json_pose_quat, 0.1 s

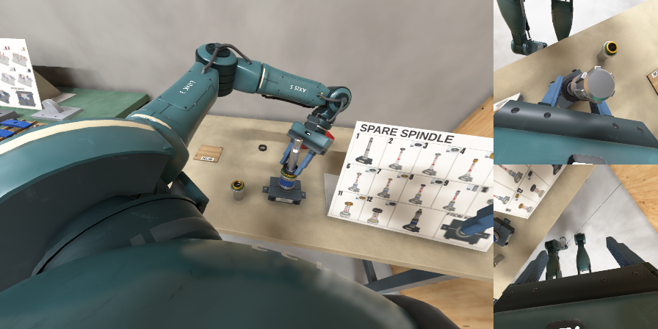R 387 -155 275, 0 0 -100, 0 -100 0, 110. L 419 212 143, -56 5 -83, 9 100 0, 47. Base. Head 46 46. Camera 85 58 505, 48 50 -72, 72 -69 0
{"right": {"position": [0.387, -0.155, 0.275], "rotation": [0.001, -1.000, 0.000, -0.001], "gripper": 0.110}, "left": {"position": [0.419, 0.212, 0.143], "rotation": [0.292, -0.043, -0.955, -0.013], "gripper": 0.047}, "base": [0.000, 0.000, 0.000], "head": [0.804, 0.803]}

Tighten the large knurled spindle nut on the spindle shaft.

{"right": {"position": [0.387, -0.155, 0.274]}, "left": {"position": [0.420, 0.212, 0.143], "rotation": [0.285, -0.209, -0.933, -0.063], "gripper": 0.037}}
